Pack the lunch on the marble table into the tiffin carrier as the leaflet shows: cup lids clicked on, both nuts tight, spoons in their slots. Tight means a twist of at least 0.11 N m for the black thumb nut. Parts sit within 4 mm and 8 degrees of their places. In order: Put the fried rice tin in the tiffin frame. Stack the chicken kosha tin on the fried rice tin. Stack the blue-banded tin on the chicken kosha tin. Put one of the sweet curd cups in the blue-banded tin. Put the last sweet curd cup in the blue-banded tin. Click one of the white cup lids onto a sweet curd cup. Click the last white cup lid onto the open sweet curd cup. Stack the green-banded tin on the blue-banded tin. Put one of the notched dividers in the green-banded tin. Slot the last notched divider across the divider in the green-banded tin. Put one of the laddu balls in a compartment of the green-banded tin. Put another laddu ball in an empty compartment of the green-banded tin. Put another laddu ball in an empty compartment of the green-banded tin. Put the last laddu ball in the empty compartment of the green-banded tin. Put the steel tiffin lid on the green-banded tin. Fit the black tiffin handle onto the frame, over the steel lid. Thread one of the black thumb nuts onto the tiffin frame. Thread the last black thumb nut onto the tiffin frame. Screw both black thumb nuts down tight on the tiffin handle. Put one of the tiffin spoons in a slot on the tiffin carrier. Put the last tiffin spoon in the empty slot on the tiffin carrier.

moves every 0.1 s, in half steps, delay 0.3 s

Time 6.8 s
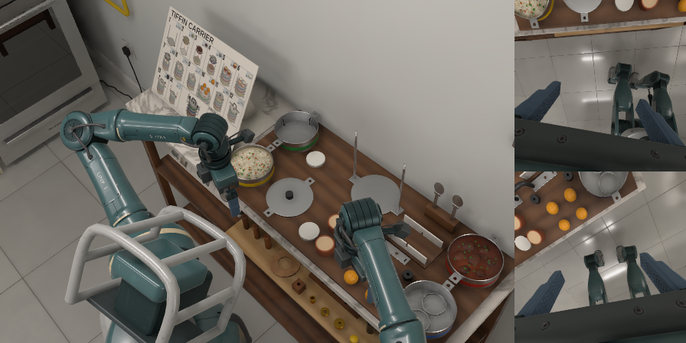C552 R523779394500600500539500408110e533735320 L454775450500600501540500408110e382733468

hold
R500494500 L500494500
R500480500e500482500 L500480500e500482500
R500464500e500464500 L500464500e500464500
R500454500e500454500 L500454500e500454500
R500454500e500454500 L500454500e500454500
R500460500e500458500 L500462500e499458502
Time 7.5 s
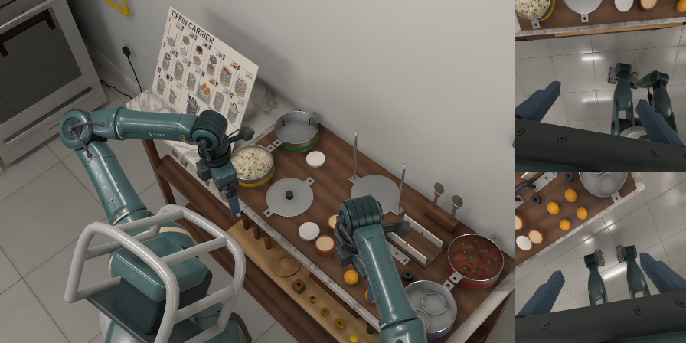C552 R523776394500600500539500408110e532734320 L454772450500600501540500408110e382732468

R500476500e501472498 L500476500e500472503
R500494500
hold
hold
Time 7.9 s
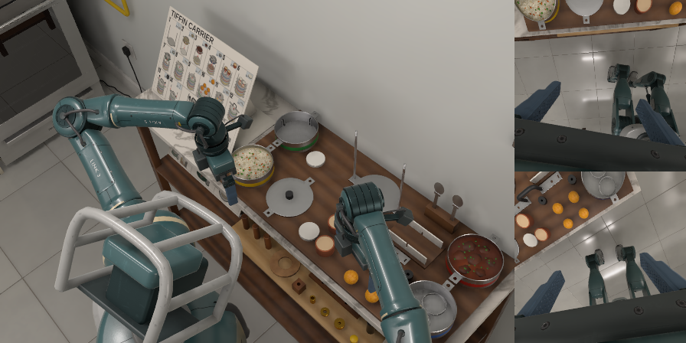C552 R523767394500600500539500408110e532724320 L454763450500600501540500408110e382722468

hold
hold
hold
L504502495496498499500
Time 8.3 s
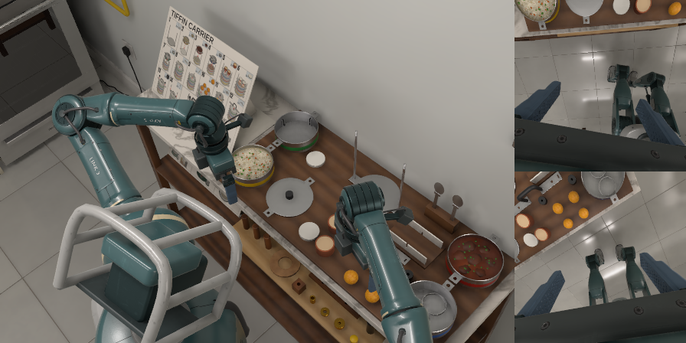C552 R523767394500600500539500408110e533723320 L454763450500600501540500408110e382721468

L509502489491492495500
L515502482484486491500e496510502
L523502472475480489500e493514505
L530500465466474487500e496520507
L539496460458468485500e495526509
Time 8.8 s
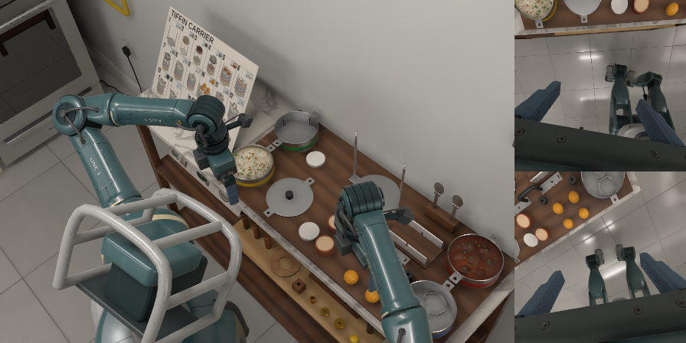C552 R523767394500600500539500408110e533723320 L454763449502600498542497409110e382722468

L546488455450464484500e495528509
L553476450442458485500e498534512
L559462448432452487500
L565448450423448492500
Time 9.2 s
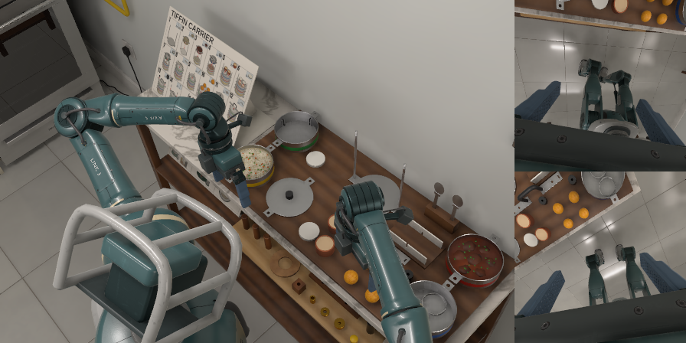C552 R523767394500600500539500408110e533723320 L460763442513596476556473422110e381725470

L570432454415446499500e506542515
L572414464404446505500e510546516
L573398478393446512500e513548516
L575388495383450521500e516544516
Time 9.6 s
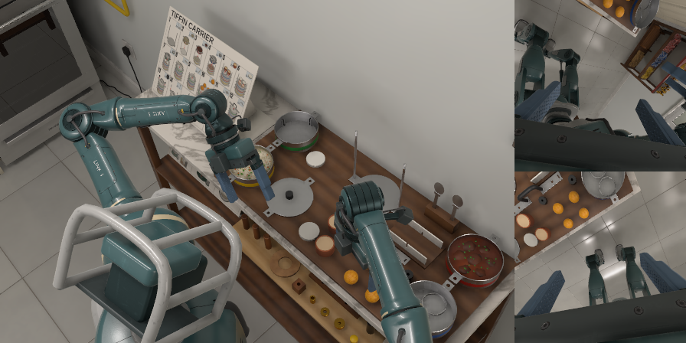C552 R523767394500600500539500408110e533723320 L472756431534574442572440466110e381733472

L575386516375456531500e521544518
L579394540367464540500e531542519
L582410558362470549500e537538518
L589436575360478557500e543536518
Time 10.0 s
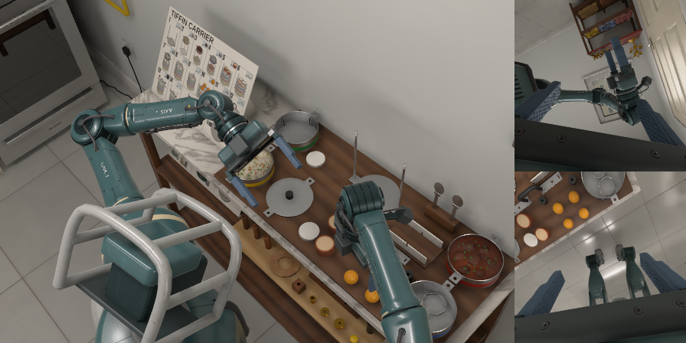C552 R523767394500600500539500408110e533723320 L487736426557524422577451541110e384742476

Re499498502 L595466580357484565500e550528518
L602500578355490569500e554518519
L607530569349494580500
L599558544358498582500
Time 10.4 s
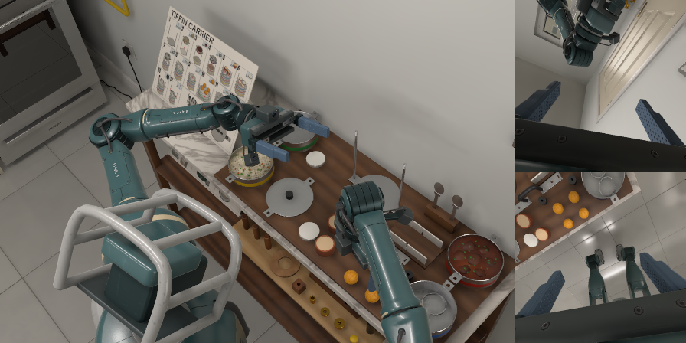C552 R523767394500600500539500408110e533723320 L504717437575476438566538565110e392751479

L576570512372498580500
L555576481383498580500e552488510
Re498500499 L536584457392498582500e550480506
L520592451404492583500e548472502
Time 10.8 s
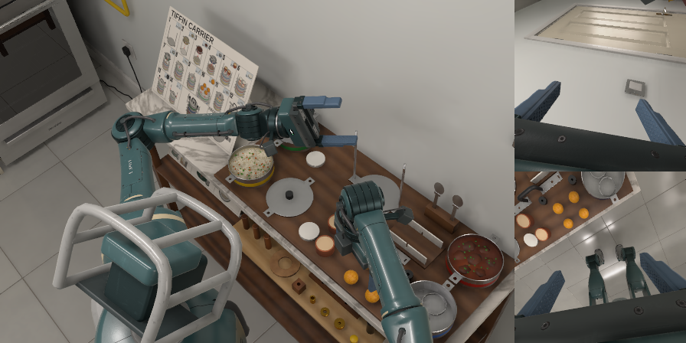C552 R523767394500600500539500408110e533723320 L525721450592475470523597490110e404754482

L504600459419484586500e544468500
L489606475436474585500e541462498
L477604496453468583500e537464497
L466594513466464578500e529464496
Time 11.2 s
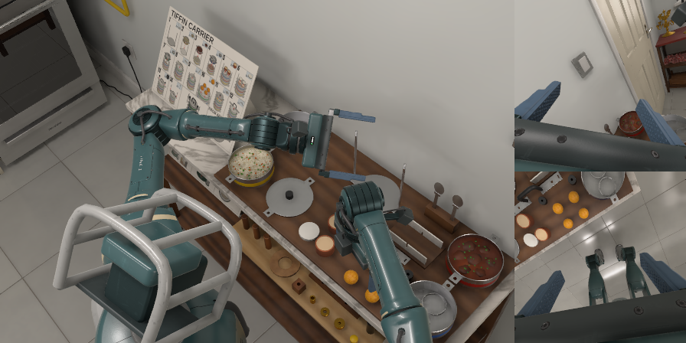C552 R523767394500600500539500408110e532723320 L534739444597514478474558422110e414750484

L456584521474462575500e528464495
L447570523480462570500e528464492
L439556522487462565500e522464492
L437542522492464559500e521466491
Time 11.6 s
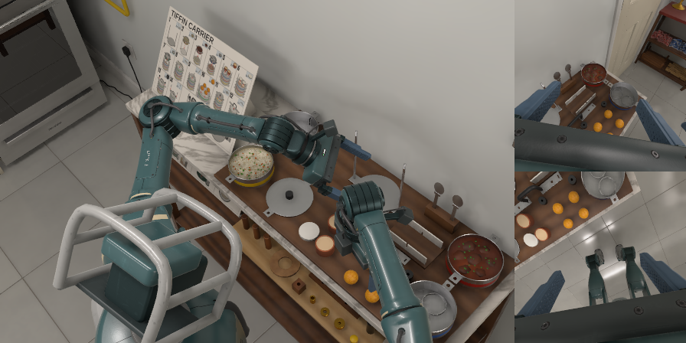C552 R523767394500600500539500408110e532723320 L530760441578560483474506403110e421742483

L436528520495466553500e518470491
L438518518498468548500e515472492
L442510516501470543500e513470490
L447504516502474538500e511472491
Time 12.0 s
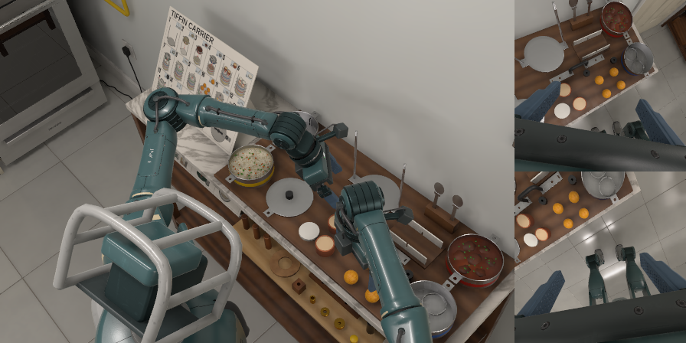C552 R523767394500600500539500408110e532722320 L518773446546588491503488401110e426735481

L454498514501478533500e506478492
L461496509502482525500e506482492
L469494508502486520500e505486494
L478496505503490515500e503490497
